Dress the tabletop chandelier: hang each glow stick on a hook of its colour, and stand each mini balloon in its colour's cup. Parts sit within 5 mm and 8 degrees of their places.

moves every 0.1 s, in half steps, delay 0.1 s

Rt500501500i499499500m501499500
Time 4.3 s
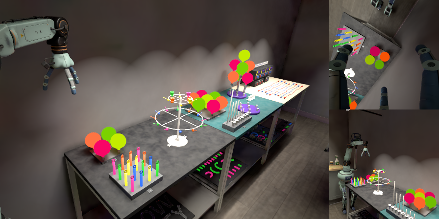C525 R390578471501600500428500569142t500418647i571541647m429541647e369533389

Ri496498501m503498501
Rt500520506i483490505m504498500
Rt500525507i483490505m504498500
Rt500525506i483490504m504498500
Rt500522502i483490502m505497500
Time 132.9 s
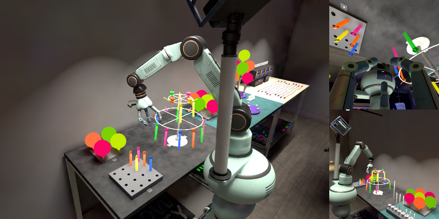C525 R480642505530594485584482551057t500476647i521512647m448530647e529535490

R490574394493596496500
R494580405494586498500
R495580422496570499500
R499578452497544500500
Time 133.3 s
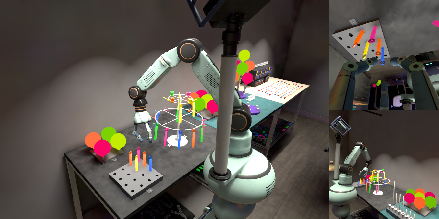C525 R477655485517593467598480496057t500476647i521512647m448530647e526537489

R501570480499518502500
R502558494499506502500
R500538500499502502500
R500520500
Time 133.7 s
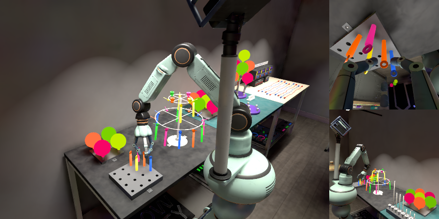C525 R477671478510592462595480476057t500476647i521512647m448530647e519543490

R500506500
hold
hold
Rt500503501i498498501
hold
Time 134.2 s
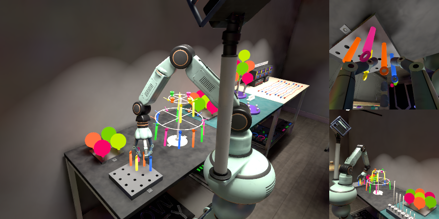C525 R477673478509592462595481476057t500476647i521512647m448530647e519544490

Rt500503501
Rt500505500i497499500
Rt500505499i497499500
Rt500506499i497498500
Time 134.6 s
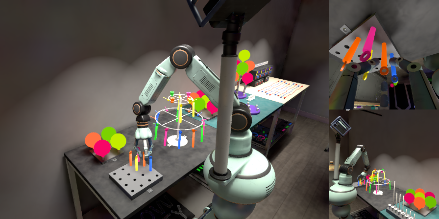C525 R477673478509592462595481476051t500481648i518511648m448530647e519544490

Rt500505499i497498500
Ri496498499
Ri496498499
Ri496497499
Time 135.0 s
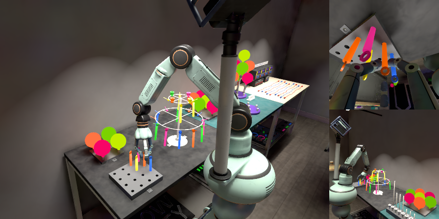C525 R477673478509592462595481476045t500486647i515509648m448530647e519544490

Ri496497499
Rt500502499i496497498
R500498500t500503499i495496497
R500484500
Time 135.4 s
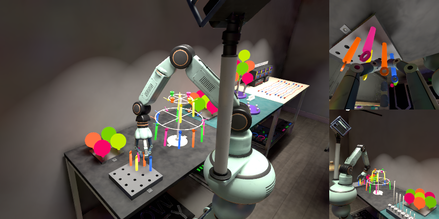C525 R477673478509592462595481476044t500486647i513508647m448530647e519544490

R500468503t500504498i495495497
R500446513500494500500
R500428528500482500500
R498426561500462500500
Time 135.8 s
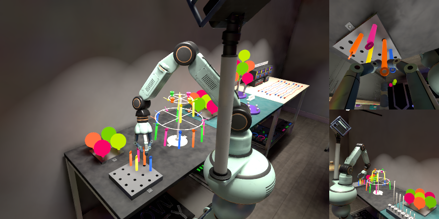C525 R477664480510592463596481480043t500486646i513508647m448530647e523540489

R498438595498442499500
R496452620500432497500
R495464630501430498500
R495474630500434500500
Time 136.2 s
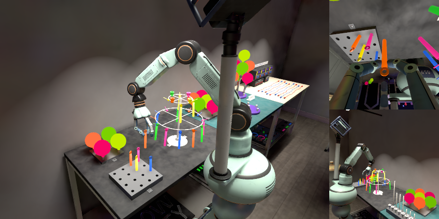C525 R477650502526592470596480522043t500486646i513508647m448530647e525539494

R495478632500436500500
R494484634503440500500
R493490633503442500500
R493498625503448500500
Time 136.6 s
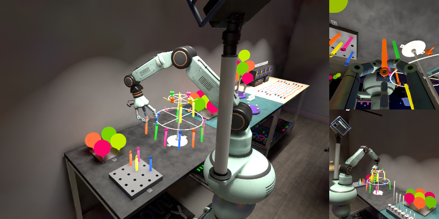C525 R476645532536592485576481563043t500486646i513508647m448530647e522547503

R497506612503456500500
R502522581500468500500
R507538548500480500500
R510542519503490500500
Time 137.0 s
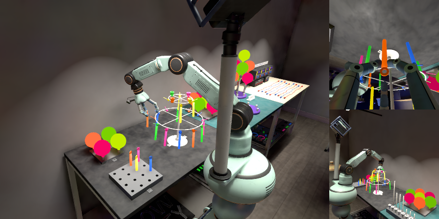C525 R477648553539592496555481581043t500486646i513508647m448530647e519556511

R509536505
R506522500
hold
hold
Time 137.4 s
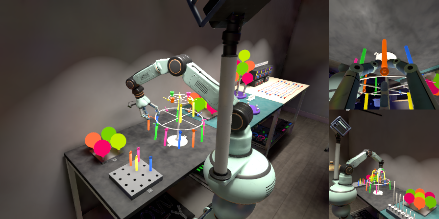C525 R478654554539592498552479583043t500486646i513508647m448530647e518559512

hold
R506502500499500502500
R510506501500500503500
R516508500500500503500
R518510500
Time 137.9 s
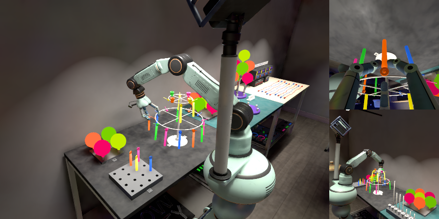C525 R480655555538592498553480583043t500486646i513508647m448530647e520557512

R524512499
R526514501
R523512501
R516510500
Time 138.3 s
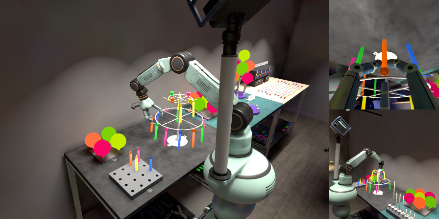C525 R485658555538593498553480583043t500486646i513508647m448530647e522555513

R508506499
hold
hold
Rt500497499i503501500m503498500
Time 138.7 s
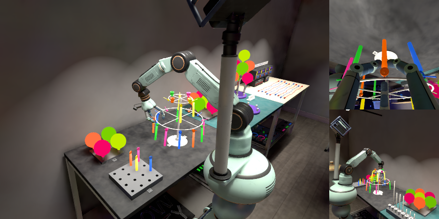C525 R486659554538593498553480583043t500487646i513508647m448530647e522554513

hold
Rt500497499i503502500
Rt500497499i502502500
Rt500495500i502502500
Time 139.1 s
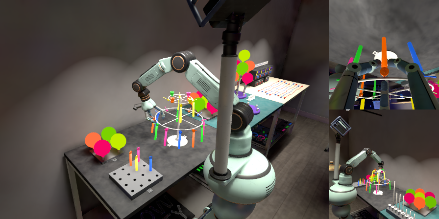C525 R486659554538593498553480583045t500484645i515509647m451528647e522554513

Rt500494501i503501500
Rt500494502
Ri503501499
Ri503501500
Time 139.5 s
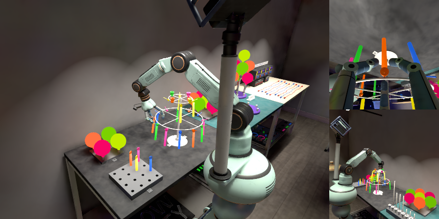C525 R486659554538593498553480583051t500477646i518510647m451528647e522554513

Ri503502500
hold
hold
R500486500
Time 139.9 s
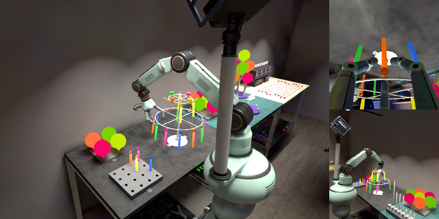C525 R486659554538593498553480583054t500476647i521512647m451528647e522554513

R498470499
R498452496
R499440486500502500500
R495438456500508500500
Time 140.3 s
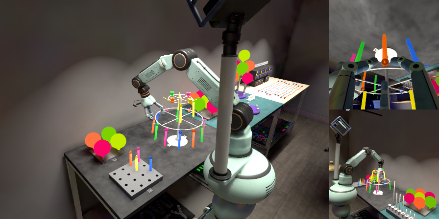C525 R486651554538593498553480583055t500476647i521512647m451528647e524551512

R492444423498514499500
R487458397498518499500
R483474384498522499500
R481490380498522499500
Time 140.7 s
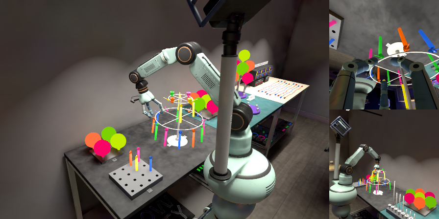C525 R483640532537593493563480575055t500475647i521512647m451528647e527540500

R478504377498520499500
R476518377498520499500
R475528381498520499500
R473536386497520500500
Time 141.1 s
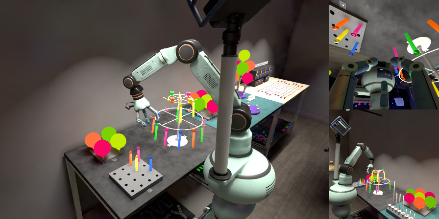C525 R478643505536592488574480564055t500475647i521512647m451528647e525538490

R472544385497518500500
R471550389498516499500
R471556395498516499500
R475562408499516502500
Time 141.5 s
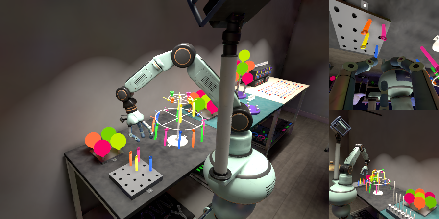C525 R471653480535592483581479555055t500475647i521512647m451528647e517543482

R480568425499512502500
R488568456499508502500
R496564483
R500550500
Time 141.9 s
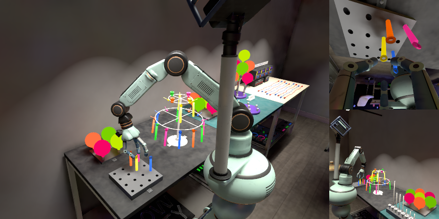C525 R468666469534592480584480550055t500475647i521512647m451528647e511549478

R500534503
R500518500
hold
hold
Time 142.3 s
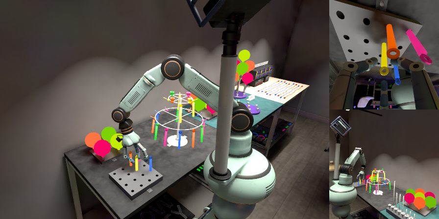C525 R468673469533592480585480549055t500475647i521512647m451528647e508553478

hold
Rt500503501i498498501
hold
Rt500503501i498498501
Rt500505500i497499500
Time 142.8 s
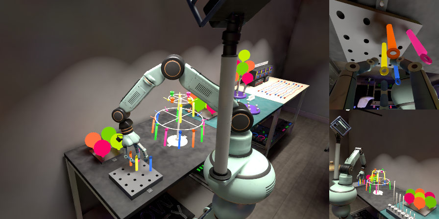C525 R468673469533592480585480549051t500478648i520511648m451528647e508553478

Rt500505499i497499500
Rt500506499i497498500
Rt500505499i497498500
Ri496498499
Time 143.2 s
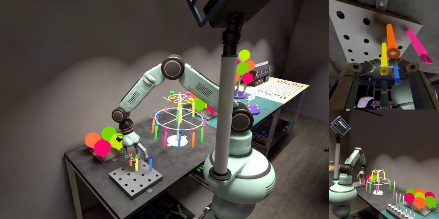C525 R468673469533592480585480549045t500484647i517510648m451528647e508553478

Ri496498499
Ri496498499
Ri496497499
Rt500502499i496497498
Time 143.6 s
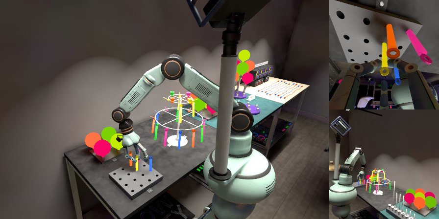C525 R468673469533592480585480549042t500486647i514508648m451528647e508553478

R500498500t500503499i495496498
R500486500i495496497
R499468502i495495497
R502440510500498500500t500503498
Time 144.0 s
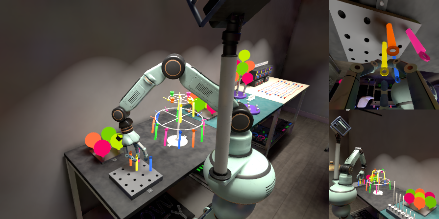C525 R468671469533592480585480550041t500486647i513508647m451528647e509553478

R509416521500494500500
R521404544500488500500
R530404567500484500500
R535406582500480500500
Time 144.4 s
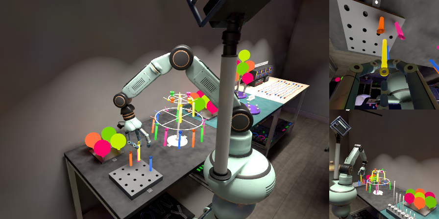C525 R471652477534592482582481555041t500486646i512508647m451528647e517543480

R539410590500478497500
R537418592500478497500
R535422595501478498500
R535426601501480498500
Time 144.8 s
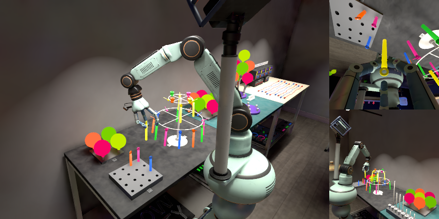C525 R481631499536592488571481568041t500486646i512508647m451528647e531531486

R536432606501480498500
R533440612501480498500
R529448614501480498500
R528456618501482498500
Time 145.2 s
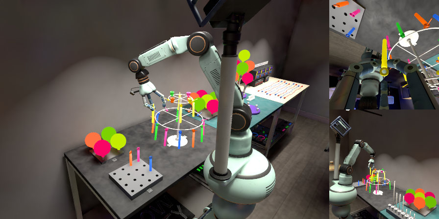C525 R488618520538592493561481577041t500486646i512508647m451528647e537529490

R526466621501484498500
R524482617500486500500
R523498606500488500500
R520520575503492500500
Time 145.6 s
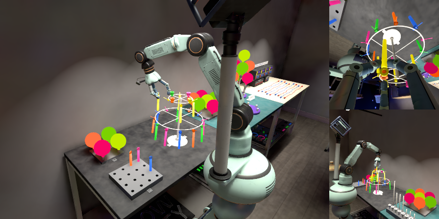C525 R494612546538592496553481583041t500486646i512508647m451528647e539531499

R519538542503496500500
R514540517
R509532505
R504518498
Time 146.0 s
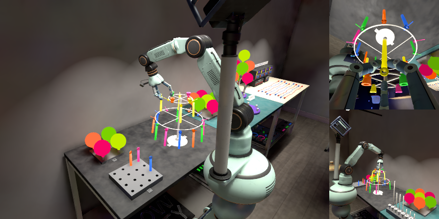C525 R498620554539592498550481584041t500486646i512508647m451528647e538534505

hold
hold
hold
R504502501499496502500
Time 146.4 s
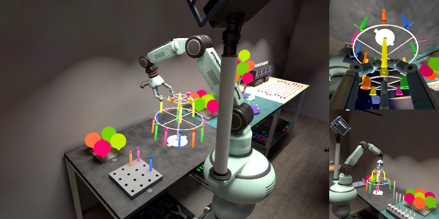C525 R498620554539592498550481584041t500486646i512508647m451528647e538534504

R510506501500492503500
R516508500500494503500
R520510501499496502500
R526512501
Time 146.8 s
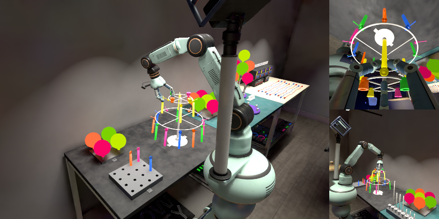C525 R501622554537593500546482587041t500486646i512508647m451528647e541532504

R528514500
R524514499
R516510500
R507504501
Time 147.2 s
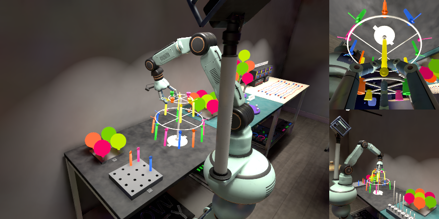C525 R506625554537593499546482587041t500486646i512508647m451528647e543531503

R503502500
hold
hold
Rt500497499i503501500
hold
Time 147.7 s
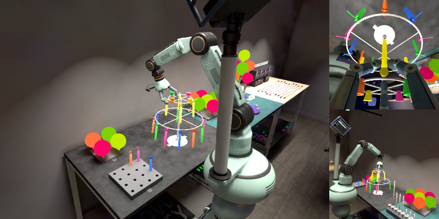C525 R507625554537593500546482587041t500486646i512508647m451528647e543531503

Rt500497499
Rt500497499i502502500
Rt500495501i502502500
Rt500493502i503502500
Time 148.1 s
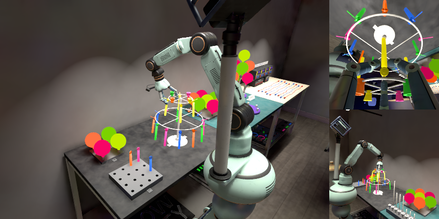C525 R507625554537593500546482587046t500482645i516509647m451528647e543531503

hold
Ri503501500
Rt500499500i503501500
Ri503501500
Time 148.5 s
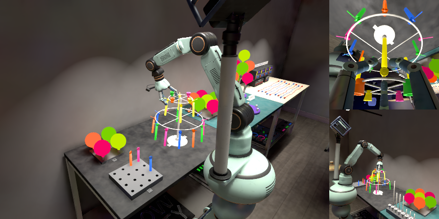C525 R507625554537593500546482587052t500476647i518511647m451528647e543531503

hold
hold
R500486500
R498468499
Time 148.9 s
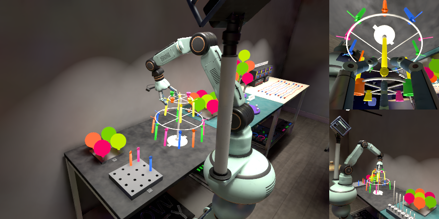C525 R507625554537593499546482587054t500475647i521512647m451528647e543531503

R498446496
R496432489
R487440468
R478458442
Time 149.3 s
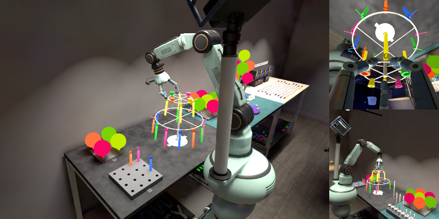C525 R506613552537593500546482587054t500475647i521512647m451528647e546528500

R467488415
R457516396500504500500
R451540393499510502500
R446558399499514502500
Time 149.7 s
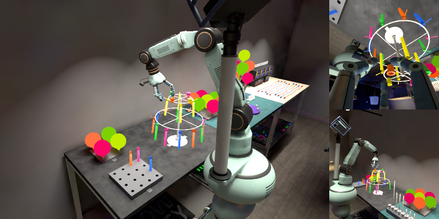C525 R496613530536593499549482585054t500475647i521512647m451528647e545525491

R445568407499518502500
R441572408499520504500
R440574413499522504500
R440576416499524504500
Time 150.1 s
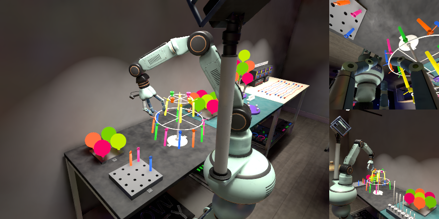C525 R485627512535594495559482579054t500475647i521512647m451528647e537528489

R439580417500526506500
R439580420500526506500
R437582420500526506500
R437582423500526506500
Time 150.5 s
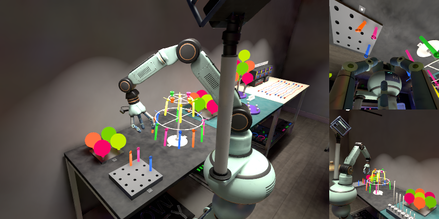C525 R472644494531595489573483566054t500475647i521512647m451528647e525536486

R443584431500524506500
R454584443502522504500
R470580464502514504500
R488570487
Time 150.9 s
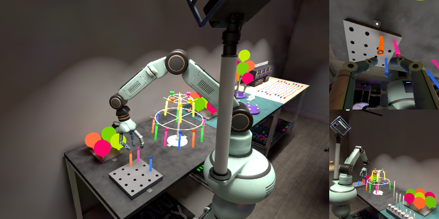C525 R460664479527595486584484552054t500475647i521512647m451528647e511551480

R497554500
R499538502499502502500
R500520500
hold
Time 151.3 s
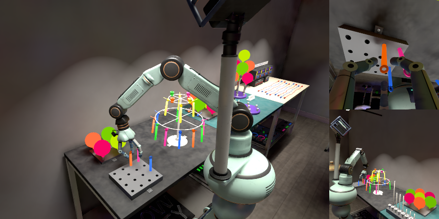C525 R459673479526595485584485551054t500475647i521512647m451528647e508555481

hold
hold
Rt500503501i497499501m497502500
hold
Rt500503501
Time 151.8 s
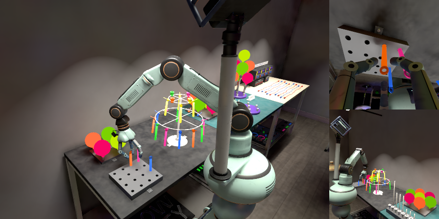C525 R459673479526596485585485551053t500477648i519511648m449529647e508555481

Rt500504500i497498500
Rt500505500i497498500
Rt500505499i496498499
Rt500506499i496498499
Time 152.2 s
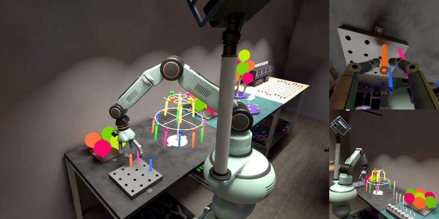C525 R459673479526596485585485551049t500482648i517510648m449530647e508555481

Rt500504499i496497499
hold
Ri496497499
Rt500502499
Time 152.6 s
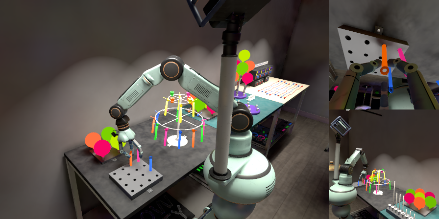C525 R459673479526596485585485551044t500486647i514508647m449530647e508555481

Rt500503499i496496498
R500498500t500504498i495495497
R500486500t500505498
R499468502
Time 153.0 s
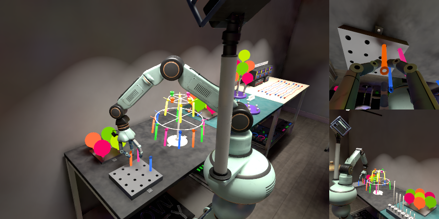C525 R459672479526596485585485551043t500486647i512508647m449530647e508554481

R499440507
R500416518500502500500
R502408547500506500500
R505416578500508500500
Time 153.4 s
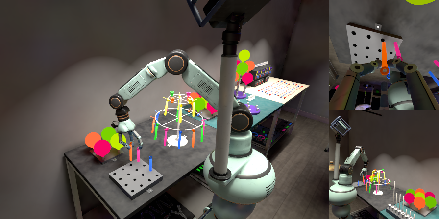C525 R459658482525596485585486550043t500487646i512508647m448530647e512549481

R507436603498510499500
R507452619500512497500
R510464624501512498500
R512470622500512500500
